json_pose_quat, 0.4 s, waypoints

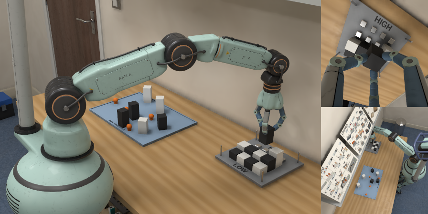R 635 -264 149, -1 1 -100, -4 -100 -1, 35, tips 0 -24 145, 24 12 146, -23 12 146. Base. Camera -468 -1102 897, 54 72 -44, 79 -61 -3
{"arm": {"position": [0.635, -0.264, 0.149], "rotation": [0.007, -1.000, 0.019, 0.003], "gripper": 0.035, "thumb": [0.000, -0.024, 0.145], "index": [0.024, 0.012, 0.146], "middle": [-0.023, 0.012, 0.146]}, "base": [0.000, 0.000, 0.000]}

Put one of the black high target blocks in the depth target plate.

{"arm": {"position": [0.637, -0.273, 0.147], "rotation": [0.004, -1.000, 0.018, 0.002], "gripper": 0.021, "thumb": [0.000, -0.013, 0.140], "index": [0.003, 0.003, 0.136], "middle": [-0.001, 0.004, 0.136]}}
